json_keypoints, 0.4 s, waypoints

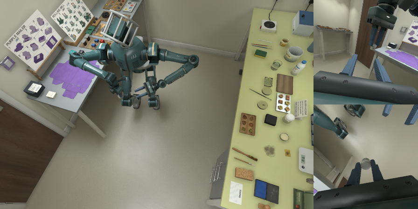R 416 -31 995, 1 1 -100, 57 82 1, 27. L 392 103 975, 43 -90 -6, -90 -43 0, 46. Base. Camera 1114 408 2184, -46 -11 -88, -7 99 -8
{"right": {"points": [414.9, -32.2, 1114.7, 403.1, -50.6, 994.4, 429.8, -11.8, 995.0]}, "left": {"points": [340.6, 211.2, 982.4, 361.8, 88.7, 975.3, 421.8, 117.0, 975.6]}, "base": [0.0, 0.0, 0.000]}

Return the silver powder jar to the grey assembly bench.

{"right": {"points": [412.1, -187.2, 1099.0, 406.8, -194.9, 978.9, 419.2, -179.2, 979.0]}, "left": {"points": [340.8, 210.9, 982.5, 362.0, 88.4, 975.4, 422.0, 116.8, 975.6]}, "base": [0.1, 0.1, 0.000]}
